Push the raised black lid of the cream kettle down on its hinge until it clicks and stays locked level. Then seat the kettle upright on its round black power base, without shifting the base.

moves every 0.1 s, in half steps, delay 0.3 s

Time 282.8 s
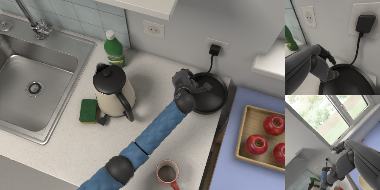C567 R543656202450516585586501551096t517487622i529606624m506607625r482607621e550705095 L534760370549582529550501413010t517472624i525436625m506456575r487460567e467728278

hold
R497500497
hold
L499498498499500498500
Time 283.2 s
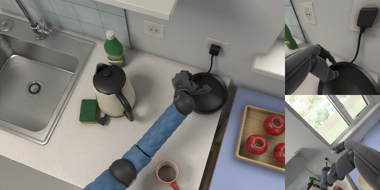C567 R543659202450516585586501551096t517487622i529606623m506607625r482607621e552708095 L534762370549582529550501413010t517472624i525436625m506456575r487460567e469734277

R499498498 L500498500499498496500
L499498503497498497500
L499502504494498494500
L500504506491496490500
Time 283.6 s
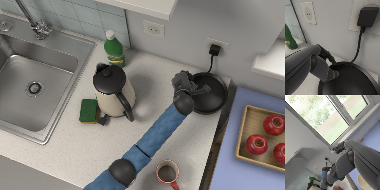C567 R543659202450516585586501551096t517487622i529606624m506607625r482607621e552708095 L534762370549582529550500413010t517472624i525436625m506456575r487460567e469734277

L501506508490496488500
L502508508490496488500
L502512506493496492500
L498514501
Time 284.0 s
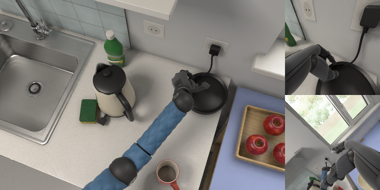C567 R543659202450516585586501551096t517487622i529606624m506607625r482607621e552708095 L535763371553581526552494415010t517472624i525436625m506456575r487460567e470731278

L497512499
L497508497
hold
L497500497
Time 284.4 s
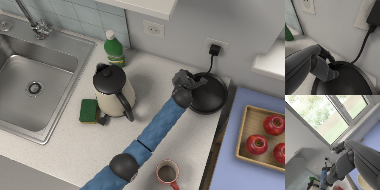C567 R543659202450516585586501551096t517487622i529606624m506607625r482607621e552708095 L536766373557579523553486416010t517472624i525436625m506456575r487460567e470728280

L499498496
hold
hold
hold
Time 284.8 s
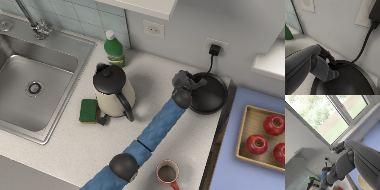C567 R543659202450516585586501551096t517487622i529606624m506607625r482607621e552708095 L535768373557579523553486416010t517472624i525436625m506456575r487460567e470728280

hold
L497498497
hold
L497500497
hold
Lt500497500i500501500
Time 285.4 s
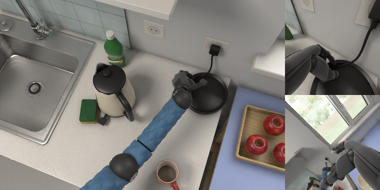C567 R543659202450516585586501551096t517487622i529606624m506607625r482607621e552708095 L536768373557579523553486416010t517472624i525436625m506456575r487460567e470728280

Lt500494500i500505500
Lt500494500
L497498497t500493500i500506500
Lt500493499i500506500
Lt499493499i499506500
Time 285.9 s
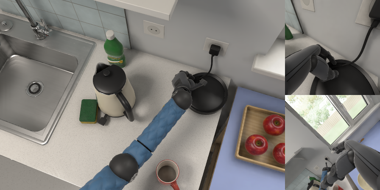C567 R543659202450516585586501551096t517487622i529606623m506607625r482607621e552708095 L536768373557579523553486416007t517470624i525437625m506456575r487460567e470728280

Lt499493499i499507499
Li499507499
Lt499493499i499508498
Lt499493499i499506498
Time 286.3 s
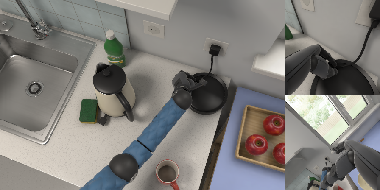C567 R543659202450516585586501551096t517487622i529606623m506607625r482607621e552708095 L536768373557579523553486416000t518464624i524443626m506456575r487460567e470728280

L497500497t500493498i500507498m500500499
Lt500489496i499512496m500500497r500500498
Lt501485495i499516494r500500497
Lm500500497
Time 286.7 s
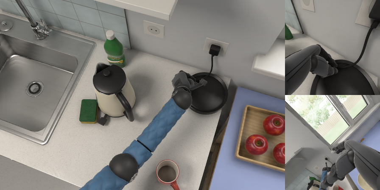C567 R543659202450516585586501551096t517487622i529606624m506607625r482607621e552708095 L536768373557579523553486417000t517463625i524445626m506456575r487460567e470728280

Lm500500497r500500497
Lm500500497r500500497
Lm500500497r500500497
Lm500500497r500500497
Lm500500497r500500497
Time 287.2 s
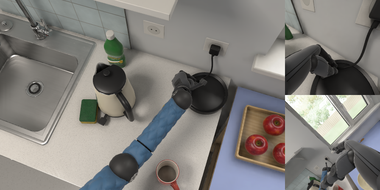C567 R543659202450516585586501551096t517487622i529606624m506607625r482607621e552708095 L536768373557579523553486417000t517463625i524447626m506456571r487460564e470728280

Lm500500497
Lm500500497r500499498
hold
Lm500499498r500499499
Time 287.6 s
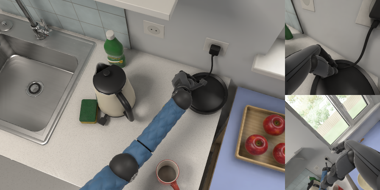C567 R543659202450516585586501551096t517487622i529606624m506607625r482607621e552708095 L536768373557579523553486417000t517463625i524447626m506456567r487460559e470728280

Lr500499499
Lr500499499
Lr500499499
Lr500499499
hold
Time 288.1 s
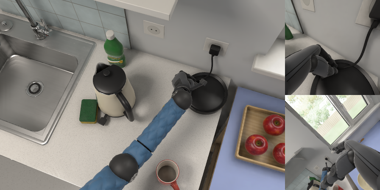C567 R543659202450516585586501551096t517487622i529606624m506607625r482607621e552708095 L536768373557579523553486417000t517463625i524447626m506455563r487458557e470728280

hold
hold
hold
hold
hold
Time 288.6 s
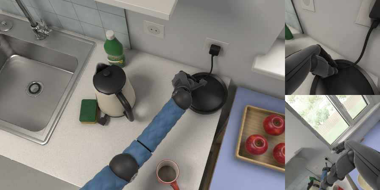C567 R543659202450516585586501551096t517487622i529606624m506607625r482607621e552708095 L536768373557579523553486417000t517463625i524447626m506455563r486457556e470728280

hold
hold
hold
hold
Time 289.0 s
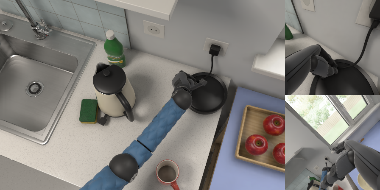C567 R543659202450516585586501551096t517487622i529606624m506607625r482607621e552708095 L536768373557579523553486417000t517463625i524447626m506455563r486457556e470728280

hold
hold
hold
hold
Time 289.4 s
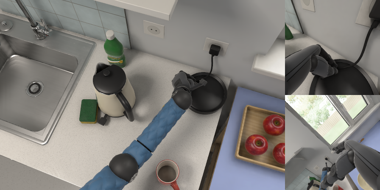C567 R543659202450516585586501551096t517487622i529606624m506607625r482607621e552708095 L536768373557579523553486417000t517463625i524447626m506455563r486457556e470728280

hold
L497494497
L497488497
L497482499t501486495i499512495
L497478499t500489497i499509497r500500501
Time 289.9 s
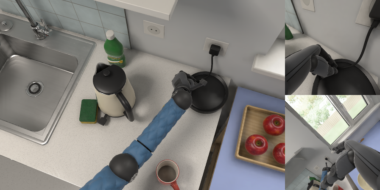C567 R543659202450516585586501551096t517487622i529606624m506607625r482607621e552708095 L536768373557579523553486417000t517463625i524447626m506455563r486457556e470728280

L497476499499500498500t500490497i499508497m500500502r500500502
L497478497m500501503r500501503
L497484499i499508497
Lm500501502
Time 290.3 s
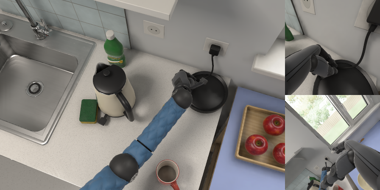C567 R543659202450516585586501551096t517487622i529606624m506607625r482607621e552708095 L535766373557579523553486417000t517463625i524447626m506455563r486457557e470728280

Lt501488497m500500501
Lt502487496i499507497
Lt502485496i499508497m500499499r500500499
L497494497t503488497i500504498
R497504497 L497492497m500501500r500500501
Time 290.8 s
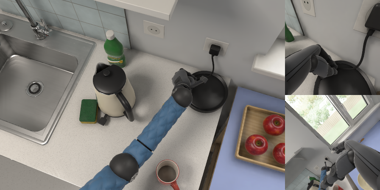C567 R543659202450516585586501551096t517487622i529606624m506607625r482607621e552708095 L536764373557579523553486417000t514464625i524452624m506456567r487458559e471728280

R499512498e502514499 L496492495m500501501r500500501e504512501
R499520498e504522501 Lt503487497i499505498e504526501
R499526498e507530502 L499498496t503489497i500504498m500499500r500500499e507532502
R499530498e507534502 Lt504488497i500505498m500499498e508530504
R497532499e507536502 Lt504486496i499507497r500499498e508532504
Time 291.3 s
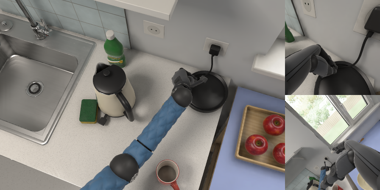C567 R543661202450516585586501551096t517487622i529606623m506607625r482607621e552709094 L535763373557579523553486417000t514460624i523455623m506456567r487458559e471729280

R495528497e507534502 L497496499t504497499i501495502m500501500r500500501e509530503
R495526497e507530502 Lm500501504r500501504e509526503
R497520497e504524501 Lm500501506r500502506e508518504
R497510497e503514501 L497496497m500500506r500501505
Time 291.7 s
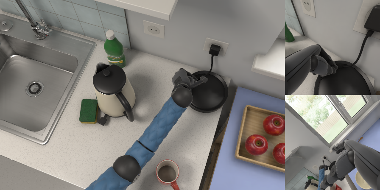C567 R543669202450516585586501551096t517487622i529606624m506607625r482607621e553716094 L535763373557579523553486417000t513459624i523454623m506455565r487458558e472737281

Li500501500m500500505r500500504
Lt502497500r500500502
Lt502497499
Lt502496499i500502499
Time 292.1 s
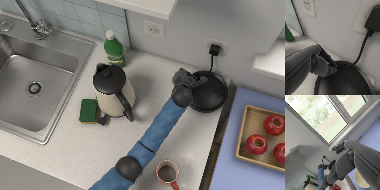C567 R543672202450516585586501551096t517487622i529606624m506607625r482607621e554721095 L535763373557579523553486417000t515459624i524450625m506457572r487460564e473743281

L499498498t502497499i500501499
Lt502496499i500502499m500500499
Lt502495498i500503499m500500498r500500499
Lr500500498
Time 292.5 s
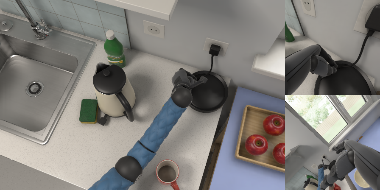C567 R543672202450516585586501551096t517487622i529606624m506607625r482607621e554721095 L535764373557579523553486417000t515459624i524450625m506457574r487460566e473743281

L502498499502502499500t501502500i500497501r500500499
L508498499504504499500t501512500i501487501m500500502r500500501
L513498502505504496500t502517500i502479501m500500503r500500503
L518500503509506495500t501515500i501485500r500500502
L522500503511510494500
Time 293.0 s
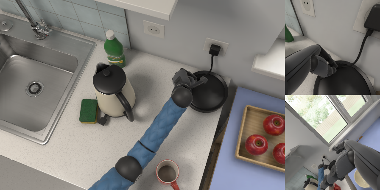C567 R543672202450516585586501551096t517487622i529606624m506607625r482607621e554721095 L536764373558578523552486416000t515460623i524448625m506457572r487460564e473742281

L527502504511510494500
L530500507513510494500t501500500i500500499
L530500507513512494500
L530500507512512492500
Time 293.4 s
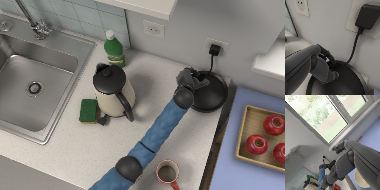C567 R543672202450516585586501551096t517487622i529606624m506607625r482607621e554721095 L541764374562575524547490412015t516476623i525431625m506457575r487460567e473742281

L529500505512510492500
L527500504511508494500
L520500504509508495500
L509498501
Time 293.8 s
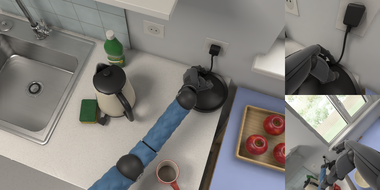C567 R543672202450516585586501551096t517487622i529606624m506607625r482607621e554721095 L549765377568569526539496408015t517475623i525432624m506457575r487460567e474740282

L499498498
L497494497502500499500
Lt500497500i500502500
Lt500496500i500503500
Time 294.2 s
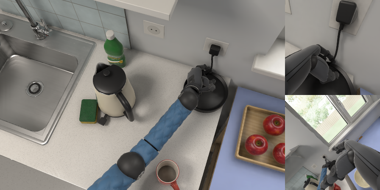C567 R543672202450516585586501551096t517487622i529606624m506607625r482607621e554721095 L553766378570566526535500406015t517475623i525431624m506457575r487460567e475736283

Lt500496500i500503500
Lt500496500i500503500
Li500503500
Lt500497500i500503500
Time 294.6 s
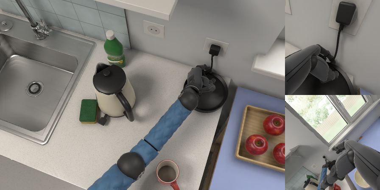C567 R543672202450516585586501551096t517487622i529606624m506607625r482607621e554721095 L553766378571566526534501406011t517472623i525434625m506457575r487460567e475737283

Lt500497500i500503500
Lt500497500i500504500
Lt500497500
Lt500497500i500504500
Lt500496500i500504500
Li500504500
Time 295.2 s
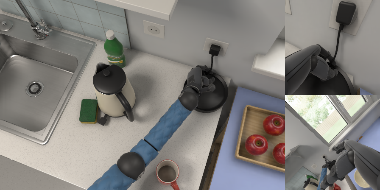C567 R543672202450516585586501551096t517487622i529606623m506607625r482607621e554721095 L553766378571566526535500406003t517467623i525439625m506457575r487460567e475737283

Lt500496500i500504500
Lt500496500i500504500
Li499505500
Lt499496500i499505500
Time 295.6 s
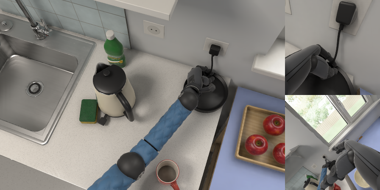C567 R543672202450516585586501551096t517487622i529606624m506607625r482607621e554721095 L553766378571566526535500406000t517463623i524444625m506457575r487460567e475737283

Lt499496500i499506499
Lt500495500i500506498
Lt500494500
Lt501494498i499507498m500500499
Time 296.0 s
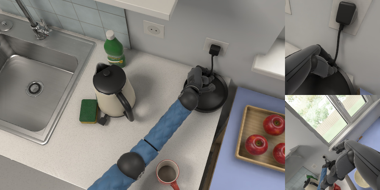C567 R543672202450516585586501551096t517487622i529606624m506607625r482607621e554721095 L553765378571566526535500406000t517460624i524447626m506457575r487460567e475737283

Lt501491496i499511496m500500497r500500498
Lt502488495i499515494r500500497
Lm500500497
Lm500500497r500500497
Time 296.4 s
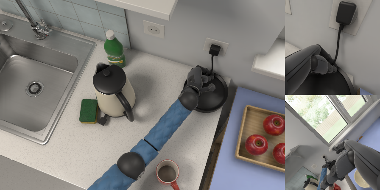C567 R543672202450516585586501551096t517487622i529606624m506607625r482607621e554721095 L553766378571566526535500406000t516458625i524448625m506457574r487460566e475737283

Lm500500497r500500497
L491494497500498500500m500500497
L482490497m500500497r500500497
L473486500499496503500m500500497
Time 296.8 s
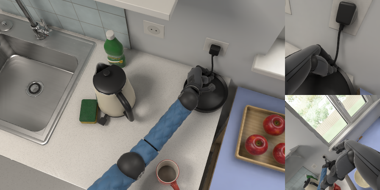C567 R543672202450516585586501551096t517487622i529606623m506607625r482607621e554721095 L553765378571566526535500406000t516458624i524450625m506456570r487460563e475737283

L463480501499492504500m500500497r500499497
L454476502499490504500m500500497
L451474503497490505500m500499498r500499498
L446476503497490505500r500499498
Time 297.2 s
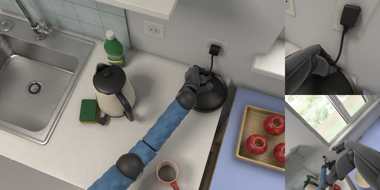C567 R543672202450516585586501551096t517487622i529606624m506607625r482607621e554721095 L549764378569567527537500407000t515458624i524450625m506456567r487459559e474739282

L446480501497490505500m500499499r500499499
L446488501497488505500
L443494499496488506500
L442502497494488508500
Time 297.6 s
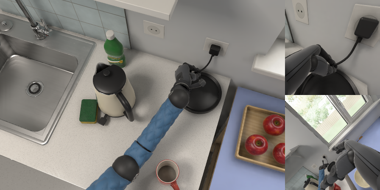C567 R543672202450516585586501551096t517487622i529606624m506607625r482607621e554721095 L538760379564570532544500410000t515458624i524451624m506456564r487458557e470745282

L442510496496488508500
L448518494496488508500
L456524493496488506500
L462526493496490506500
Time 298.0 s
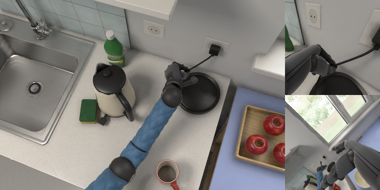C567 R543673202450516585586501551096t517487622i529606624m506607625r482607621e554721095 L527759380558573535552500414000t515458624i524451624m506455563r486458557e467748282

L466530492496492506500
L471538495494492506500
L473542496494494506500
L476544497
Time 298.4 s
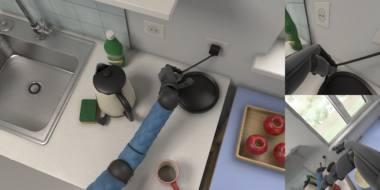C567 R543673201450516585586501551096t517487622i529606624m506607625r482607621e554721095 L521761379553576538558500418000t518460625i524451624m506455563r486458557e464751281

L479542498
L479536498495498504500
hold
hold
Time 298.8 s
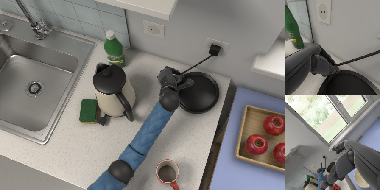C567 R543673201450516585586501551096t517487622i529606624m506607625r482607621e554721095 L521765379551577539560500420000t525463625i524451624m506455563r486458557e465752280

hold
hold
hold
hold
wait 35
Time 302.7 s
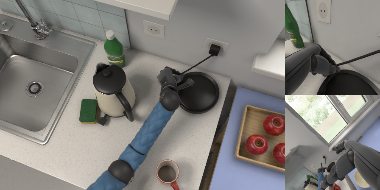C567 R543672201450516585586501551096t517487622i529606623m506607625r482607621e554721095 L521765379550577538560500420000t527463625i524451624m506455563r486458557e465751280

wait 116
L487522500
L496512501
L501506502
L503502501
L498502501
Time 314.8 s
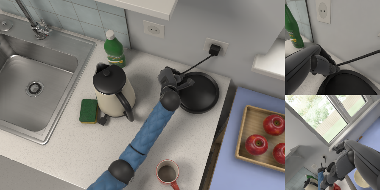C567 R543672201450516585586501551096t517487622i529606624m506607625r482607621e554721095 L521765379550578538561500420000t527463625i524451624m506455563r486458557e465751280

hold
hold
hold
hold
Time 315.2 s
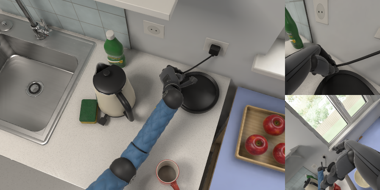C567 R543672202450516585586501551096t517487622i529606623m506607625r482607621e554721095 L522764380549579537561500421000t522462625i524451624m506455563r486458557e467748281

hold
L495506497
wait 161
L499498498t498484495
L504494501t497489496i500506498m500500502r500500501
Lt496501498i501494500m500500506r500501505
Lt496512499i501484501m500503508r500502507
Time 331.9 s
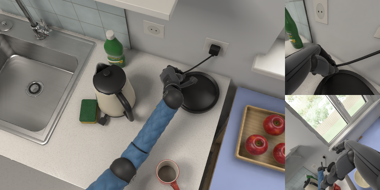C567 R543672202450516585586501551096t517487622i529606624m506607625r482607621e554721095 L523764380549578537561500421000t521462625i524451624m506455563r486458557e467748281

Lt497514499i502481501m500501508r500501505
L499498496t497513499i501487500m500500506r500501505
L499498496t498508499r500500504
Lt498505499
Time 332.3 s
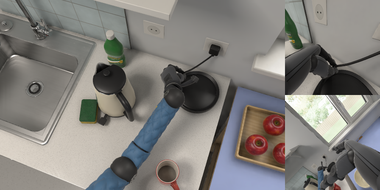C567 R543672202450516585586501551096t517487622i529606624m506607625r482607621e554721095 L524763380549579537561500421000t519465624i524446625m506456569r487459561e468747282

Lr500500501
Lt500501499
L496490495t500499499
L491484492t500498500
